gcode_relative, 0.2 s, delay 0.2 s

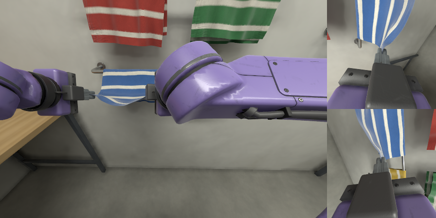R 431 -51 985, 87 10 -48, 49 -9 87, 2. L 476 163 981, 85 -16 -50, -49 9 -87, 2. Base. Head -10 35. Camera 137 -15 1140, 81 -14 -57, -17 -98 0

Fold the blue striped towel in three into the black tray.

T1 G91 G1 X0.1 Y0.0 Z18.8 A0.0 B0.0 C0.0 S4.7
T2 G91 G1 X0.1 Y0.1 Z19.1 A0.0 B0.0 C0.0 S3.2
